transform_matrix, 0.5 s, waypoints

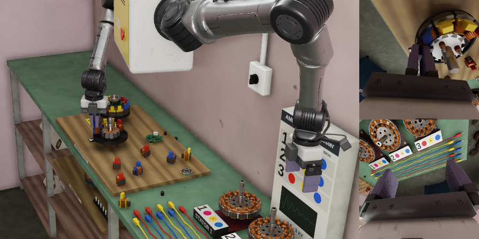R 301 -446 1134, 0 0 -100, 0 -100 0, 94. L -122 434 915, 1 0 -100, 96 -28 1, 7. Base. Camera -350 -1648 1893, 24 88 -42, 97 -24 4
right matrix: 1.000 0.000 0.000 0.301 0.000 -1.000 0.001 -0.446 0.000 -0.001 -1.000 1.134; gripper: 0.094
left matrix: 0.284 0.959 0.008 -0.122 0.959 -0.284 -0.001 0.434 0.001 0.008 -1.000 0.915; gripper: 0.007
base: 0.000 0.000 0.000

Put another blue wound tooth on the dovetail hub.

right matrix: 1.000 0.000 0.000 0.301 0.000 -1.000 0.001 -0.447 0.000 -0.001 -1.000 1.135
left matrix: 0.284 0.959 0.004 -0.122 0.959 -0.284 0.001 0.434 0.002 0.003 -1.000 0.902; gripper: 0.000
